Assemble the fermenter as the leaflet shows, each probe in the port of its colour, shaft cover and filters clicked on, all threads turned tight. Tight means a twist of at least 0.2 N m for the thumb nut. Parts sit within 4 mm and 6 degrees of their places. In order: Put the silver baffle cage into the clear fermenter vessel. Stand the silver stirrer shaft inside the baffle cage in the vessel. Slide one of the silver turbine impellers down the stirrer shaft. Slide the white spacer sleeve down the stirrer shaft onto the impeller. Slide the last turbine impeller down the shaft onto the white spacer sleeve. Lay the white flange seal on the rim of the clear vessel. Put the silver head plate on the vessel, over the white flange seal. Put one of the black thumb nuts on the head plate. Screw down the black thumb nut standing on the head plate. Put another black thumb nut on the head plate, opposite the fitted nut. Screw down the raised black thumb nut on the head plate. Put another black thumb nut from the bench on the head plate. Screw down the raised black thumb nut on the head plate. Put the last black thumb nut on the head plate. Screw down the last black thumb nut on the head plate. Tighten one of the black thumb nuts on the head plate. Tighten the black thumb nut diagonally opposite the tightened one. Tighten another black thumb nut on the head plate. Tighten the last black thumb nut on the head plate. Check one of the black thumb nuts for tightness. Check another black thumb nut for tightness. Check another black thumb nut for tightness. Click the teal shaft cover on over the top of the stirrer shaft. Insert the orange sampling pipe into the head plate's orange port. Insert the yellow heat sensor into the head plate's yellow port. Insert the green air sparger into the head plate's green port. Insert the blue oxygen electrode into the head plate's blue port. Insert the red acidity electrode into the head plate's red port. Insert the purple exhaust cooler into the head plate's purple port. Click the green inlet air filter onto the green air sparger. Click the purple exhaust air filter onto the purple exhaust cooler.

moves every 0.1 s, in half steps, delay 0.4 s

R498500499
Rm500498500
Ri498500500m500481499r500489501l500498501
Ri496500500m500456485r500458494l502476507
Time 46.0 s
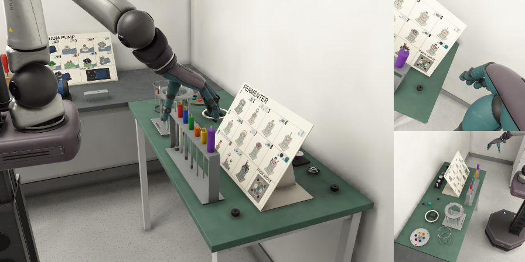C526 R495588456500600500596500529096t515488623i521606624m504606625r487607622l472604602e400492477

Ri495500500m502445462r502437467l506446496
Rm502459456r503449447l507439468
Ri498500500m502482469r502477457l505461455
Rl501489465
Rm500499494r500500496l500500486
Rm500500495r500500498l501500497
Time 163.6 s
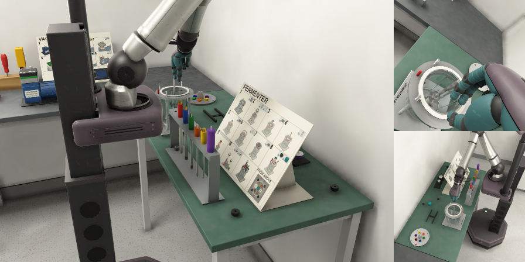C526 R480616619500600501471499596017t516531624i524563626m506563626r490540566l479539560e505512523

R500486497
R498476496
R500470497
R498472496
R498480499
hold
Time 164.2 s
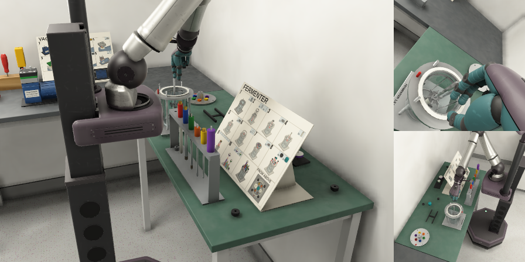C526 R480614619500600501471499596017t516531624i524563626m506563626r490540566l479539559e505512522

hold
R500496497
hold
hold
hold
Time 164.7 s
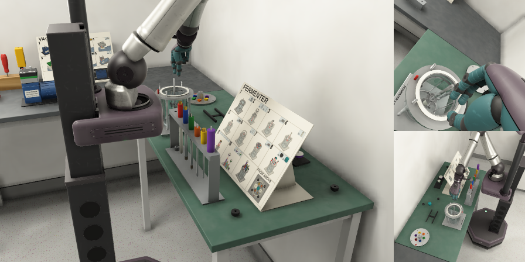C526 R480610619500600501471499596017t516531624i524563626m506563626r490540566l479539559e504512519

B499506500
B498518500
B497531500
B496543500
B495552499
B494558499
B494561500
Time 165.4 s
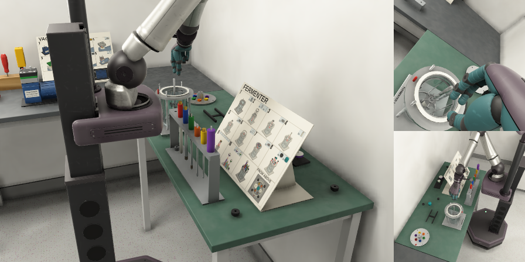C526 R479610621500600502471498596017t516531624i524563626m506563626r490540566l479539559e503512522

B493562500
B494560499
B494556499
B495549500
B496539500
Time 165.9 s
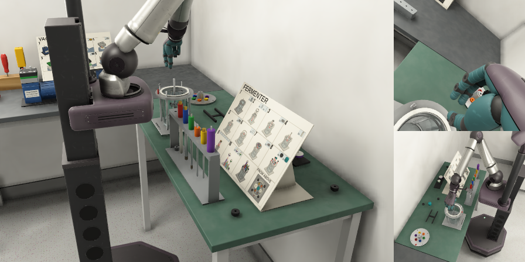C526 R468610647500600501471499596017t516531624i524563626m506563626r490540566l479539559e492512547

B498527500
B499515500
hold
hold
hold
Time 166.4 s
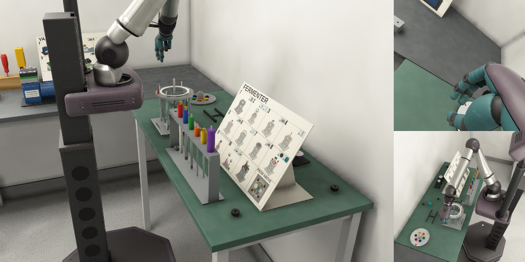C526 R458610673500600501471499596017t516531624i524563626m506563626r490540566l479539559e482512573

hold
hold
hold
hold
hold
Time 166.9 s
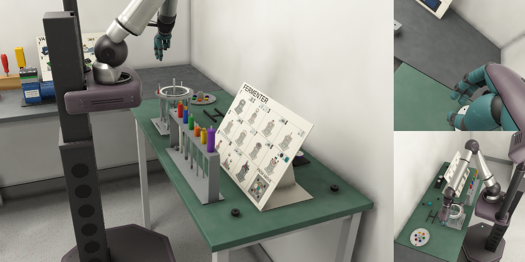C526 R457610676500600501471499596017t516531624i524563626m506563626r490540566l479539559e480512576

R514512509500504500500t499488500i500511500m500511500
R531528523500506500500t499485500i500515500m500515500
R554550542500512500500t500487500
R572566554500514500500
R584578564500518500500
R591584569500520500500
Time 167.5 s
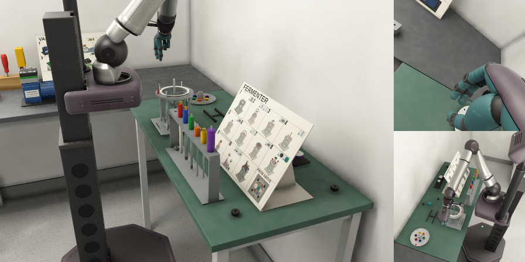C526 R457610677500600501472499596021t515529624i524565626m506565626r490540566l479539559e480512577

R595586570500520497500
R596586572500520497500
R596588572500520497500
R598588573501520498500
R598588573501522498500
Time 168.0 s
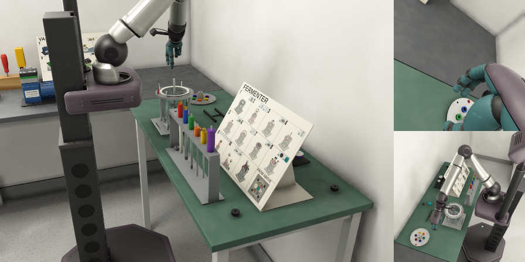C526 R470623688499600501481499598047t515516624i524578626m506578626r490540566l479539559e487519590

R596588572501522498500
R590586567500520497500
R578584559500518497500
R557574541
R534560525501508498500
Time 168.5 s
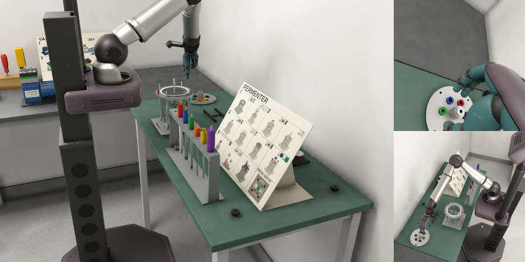C526 R489640702499600500494500600047t515516624i524578626m506578626r490540566l479539559e493534605

R515540510
hold
hold
hold
R500498497500500500500
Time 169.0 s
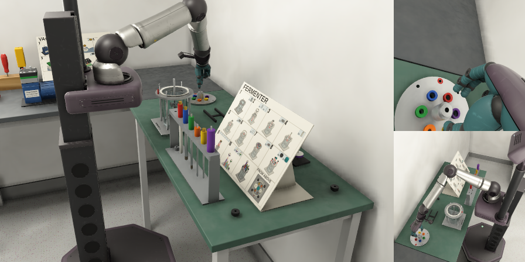C526 R503656713500600499505501600047t515516624i524578626m506578626r490540566l479539559e496550616

hold
hold
R500512497
R500528497
R498542499
R498546499t500506500i500494500m500494500
